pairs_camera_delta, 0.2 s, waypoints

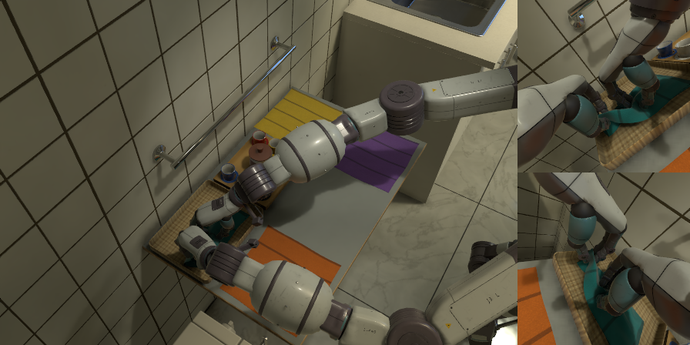R -133 184 1458, -6 63 77, -100 1 -9, 21, tips 23 39 151, 30 79 153, 6 83 153. L -179 227 1394, -18 46 87, 70 68 -22, 1, tips 23 -49 152, 30 -71 154, 5 -70 154. Base. Camera 1278, -2 -63 -78

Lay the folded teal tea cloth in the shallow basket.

R: position x=+0 y=+1 z=+0 grip=-5 thumb thumb_x=+0 thumb_y=+3 thumb_z=+0 index index_x=+0 index_y=-3 index_z=+0 middle middle_x=+0 middle_y=-3 middle_z=+0 | L: position x=+0 y=+0 z=+0 grip=-1 thumb thumb_x=+0 thumb_y=-4 thumb_z=-1 index index_x=+0 index_y=+6 index_z=-2 middle middle_x=+0 middle_y=+2 middle_z=-1 | base forward=+0 left=+0 turn_left=+0.0
